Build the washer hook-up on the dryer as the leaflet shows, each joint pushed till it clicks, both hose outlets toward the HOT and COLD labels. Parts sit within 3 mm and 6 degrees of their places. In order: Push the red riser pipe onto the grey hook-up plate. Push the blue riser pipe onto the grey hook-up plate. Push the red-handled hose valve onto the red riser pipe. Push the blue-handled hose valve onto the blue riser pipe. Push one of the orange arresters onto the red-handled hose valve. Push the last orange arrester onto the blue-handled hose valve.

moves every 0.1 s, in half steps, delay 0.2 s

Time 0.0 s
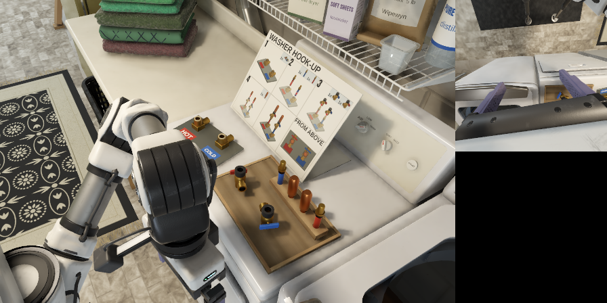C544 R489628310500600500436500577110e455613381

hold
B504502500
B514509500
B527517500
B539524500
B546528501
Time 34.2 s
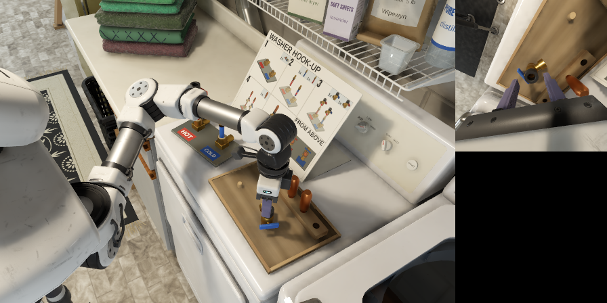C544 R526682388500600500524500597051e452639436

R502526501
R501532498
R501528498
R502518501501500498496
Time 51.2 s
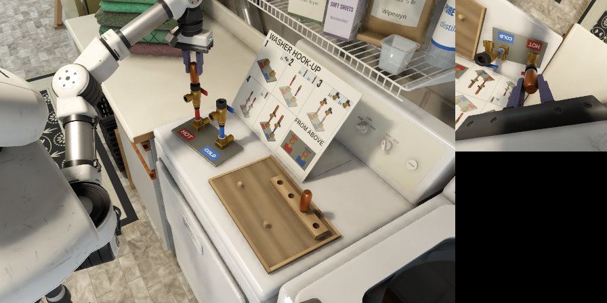C544 R476650486500600500406500533026e413626432

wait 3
R500496500
hold
hold
R500498500501500498514
R500498500501500498512
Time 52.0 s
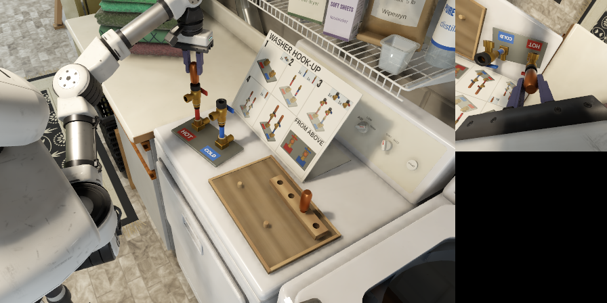C544 R476650486500600500406500533026e413626432

hold
hold
R500500500
hold
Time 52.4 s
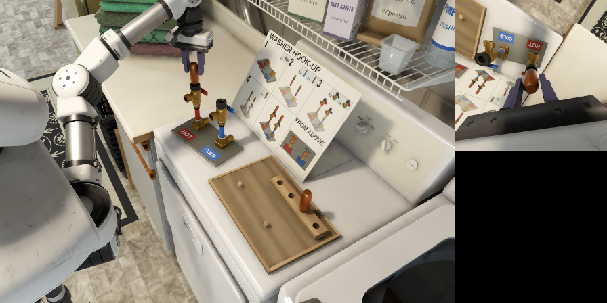C544 R476650486500600500406500533040e413626432

hold
hold
hold
hold
hold
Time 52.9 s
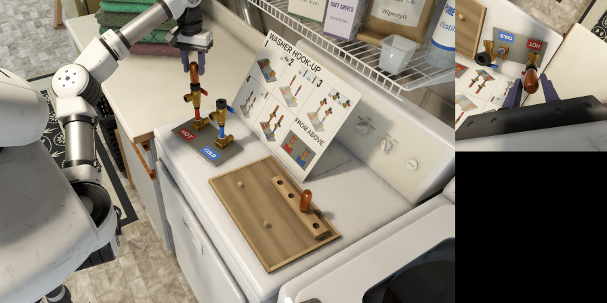C544 R476650486500600500406500533038e412626432

hold
hold
R500502500
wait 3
R500486500500500500509
R501468498
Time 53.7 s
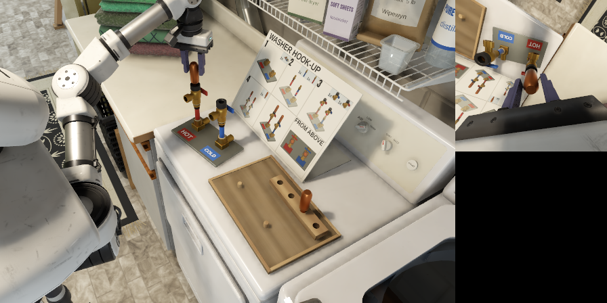C544 R476650486500600500406500533038e412626432

R502444496
R506430492
R519438478e530458482
R532462461e518464483
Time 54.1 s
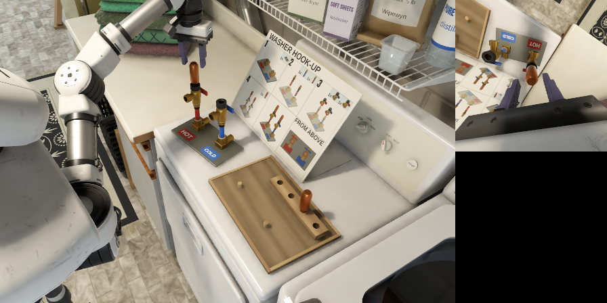C544 R476641486501600500405500533047e415623431

R549494442e504482488
R562522427
R568534421
R568538421
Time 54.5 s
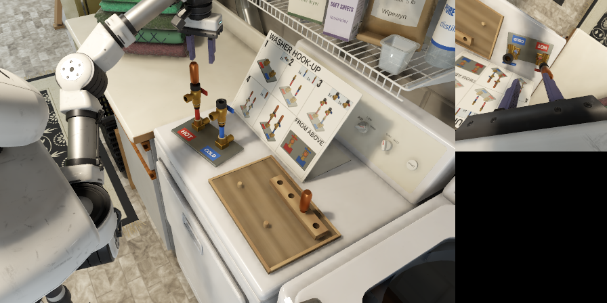C544 R484636476500600500405500533047e419616427

R568538421
R569538419
R569540419e529512513
R566538420e538522518
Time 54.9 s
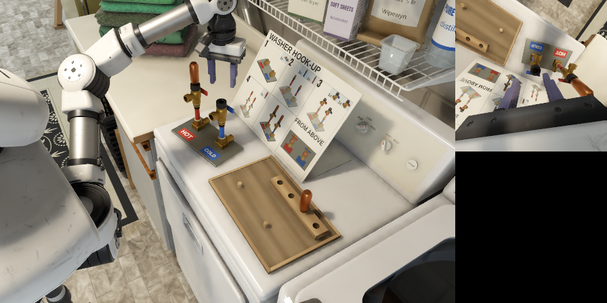C544 R499644458500600501405500533047e420617428

R568538421498500499500
R568538421
R569538419
R568538421e560518507
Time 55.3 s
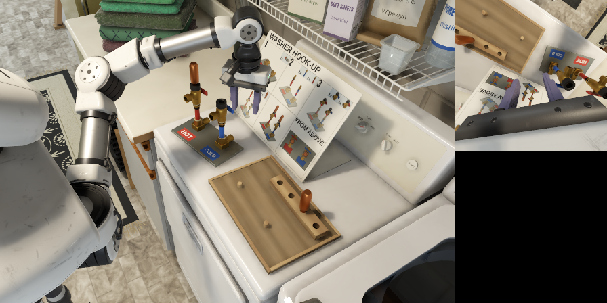C544 R516653439500600500405500533047e430621431

R568538421e567530511
R568538421e571524504
R568536421
R566536420
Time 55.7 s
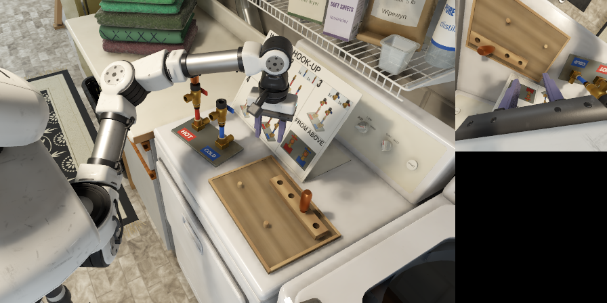C544 R530661423500600500406500533047e441624432

R565536421498500499500
R563536425
R553536440
R540534456
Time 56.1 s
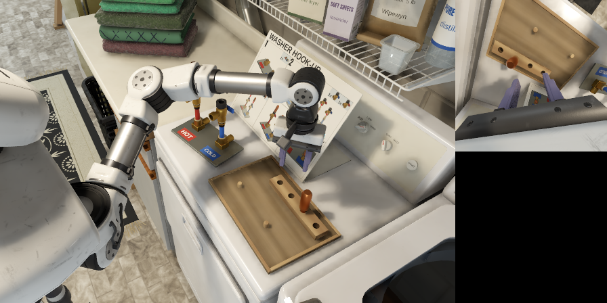C544 R544669406500600500406500533047e457626430

R519528476
R506522492
R501512498
R500504500
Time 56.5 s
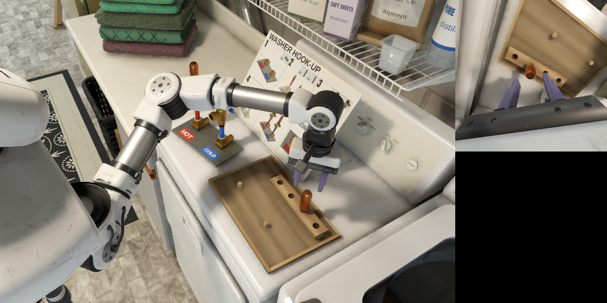C544 R551676398500600500405500533047e467629427

hold
R500500500
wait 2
R500510500500500500496
R500522500500500500494
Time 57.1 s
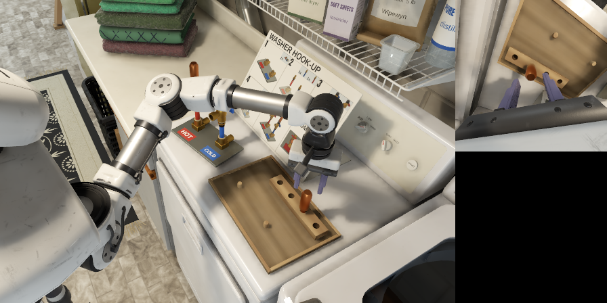C544 R551677397500600500406500533047e467630427

R502536501
R502546501
R502540501
R502528501500500500497
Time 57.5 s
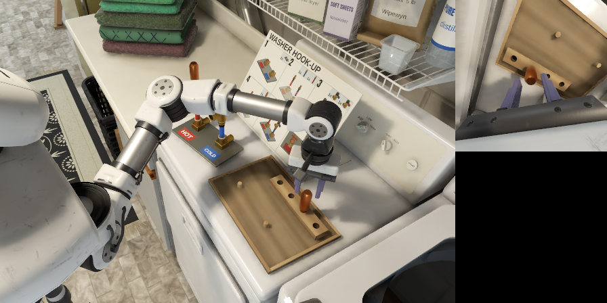C544 R551684397500600500406500533041e467633429

R500516500
R500510500
hold
hold
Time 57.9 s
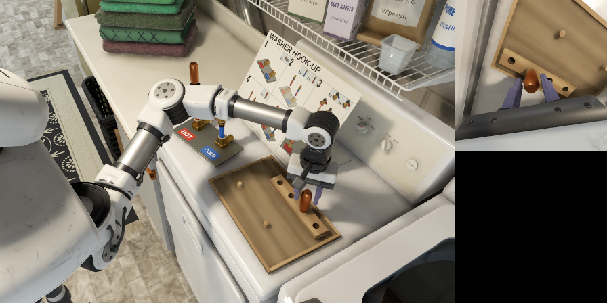C544 R552688398500600500406500533038e467635429

R500498500500500500462
R500500500
hold
hold
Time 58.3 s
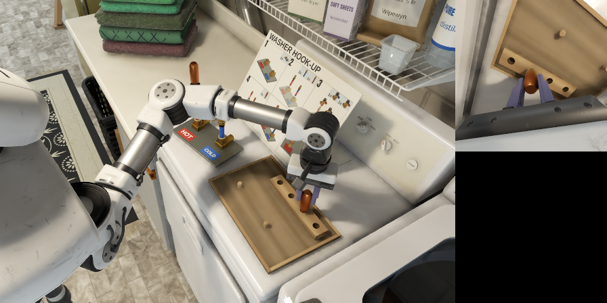C544 R552689398500600500406500533026e467635429

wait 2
R500488500
R500470500
R497442501
R493420505
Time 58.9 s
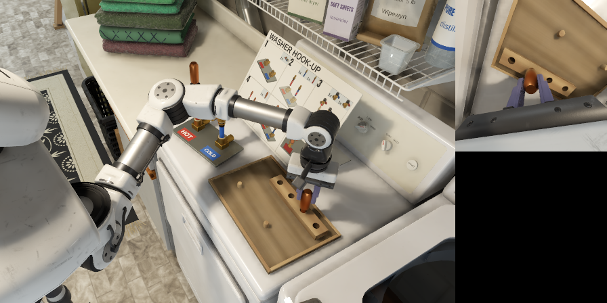C544 R552687398500600500406500533026e467634429

R483406518
R474406531
R460416549e458462498
R449430561
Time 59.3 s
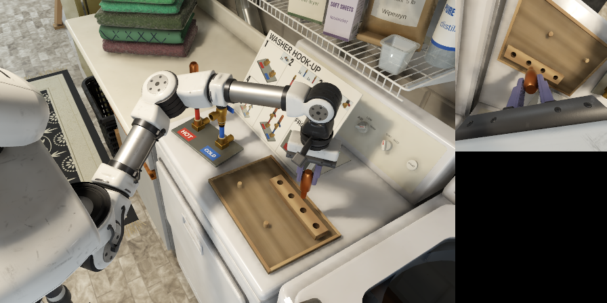C544 R549669400500600500406500533026e465628427

R439448572
R436460577
R434466580
R434468580
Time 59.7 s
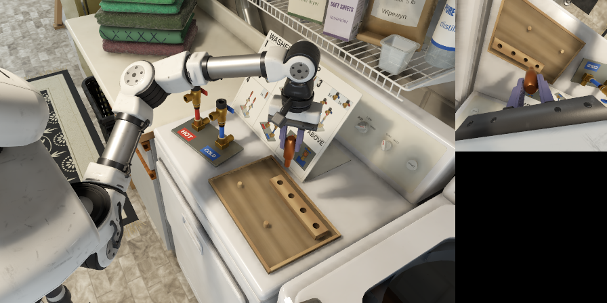C544 R537655414501600500406501533026e454622428

R434468580
R434468580
R434468580e448494499
R434468580502500501500
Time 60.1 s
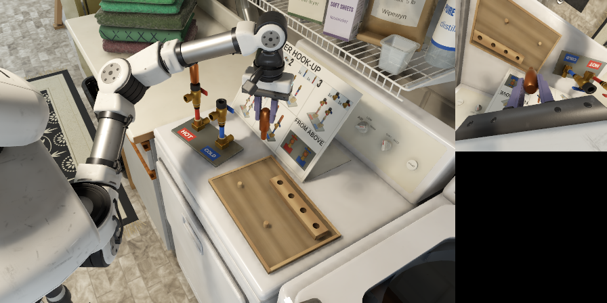C544 R521647434500600499406501533026e437622432

R434468580
R434470580
R440472574
R446476566e473484490
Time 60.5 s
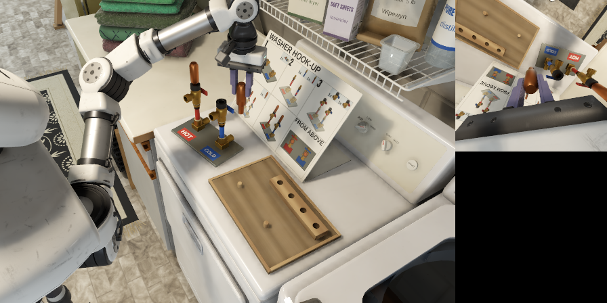C544 R508641450500600500406500533026e430621431

R457494550
R470514534
R485524519
R496520507
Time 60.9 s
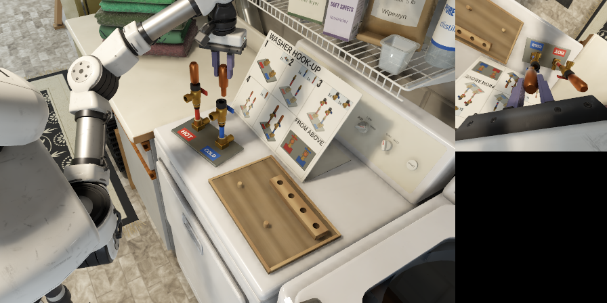C544 R497638462500600500406500533026e424619430

R500512500
hold
hold
R500500500
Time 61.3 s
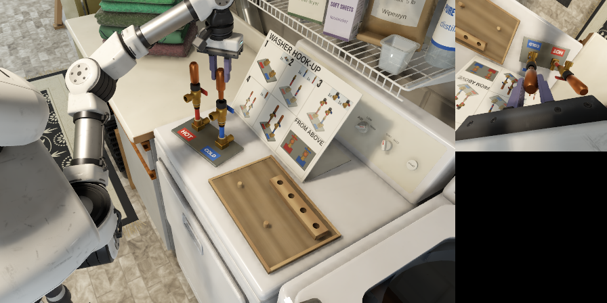C544 R496642464500600500406500533026e422622431

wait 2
R502506501
R501514503
R499520502
R500522500
R500522500
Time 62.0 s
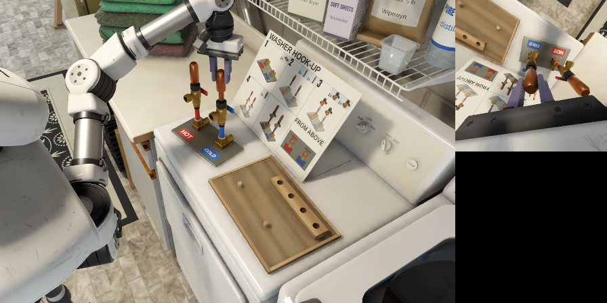C544 R496643464500600500406500533026e421623432

R500522500
R500522500
R500518500
R500514500
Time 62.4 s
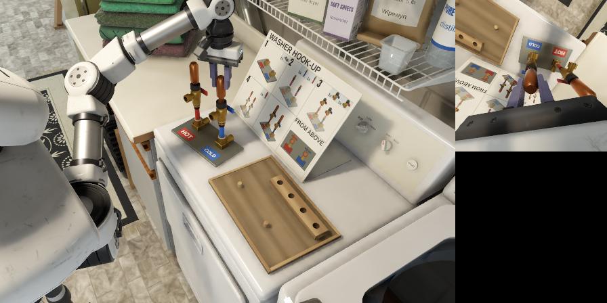C544 R496648464500600500406500533026e420625433

R499510502
R499504502
R499496502
hold
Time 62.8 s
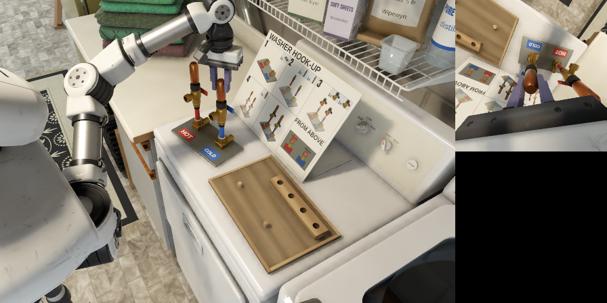C544 R496650464500600500406500533026e419626433

hold
R500498500501500498515
R500500500500500500512
hold
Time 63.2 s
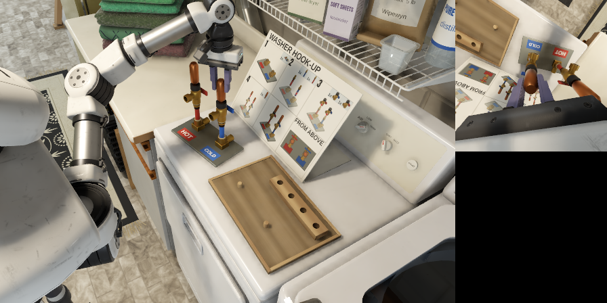C544 R496650464500600500406500533026e419626433

hold
hold
hold
hold
